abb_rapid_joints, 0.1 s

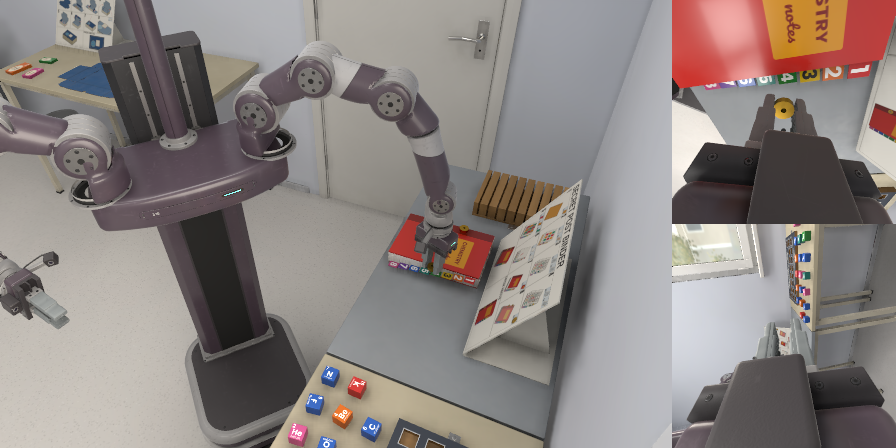R joints 94 59 34 98 -127 -73 75, 220 -341 220, 81 56 -19, -9 -20 -98, 17. L joints 52 57 34 70 2 19 57, 314 506 72, 0 -2 -100, 94 35 -1, 24. Torso joints 831. Base. Camera 1051 -42 1016, -70 27 -66, 40 92 -5
T_ROB_R: MoveAbsJ [94.2,58.9,33.5,98.2,-126.8,-72.6,74.9], vmax, fine, tool0;
T_ROB_R: g_MoveTo 17.5;
T_ROB_L: MoveAbsJ [51.7,57.1,34.4,70.2,2.1,19.2,57.0], vmax, fine, tool0;
T_ROB_L: g_MoveTo 23.9;
Set_torso [830.8];
Set_base [0.0,0.0,0.0];

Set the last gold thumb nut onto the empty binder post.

T_ROB_L: MoveAbsJ [57.3,56.1,34.7,71.2,0.5,18.6,72.4], vmax, fine, tool0;
T_ROB_L: g_MoveTo 14.9;
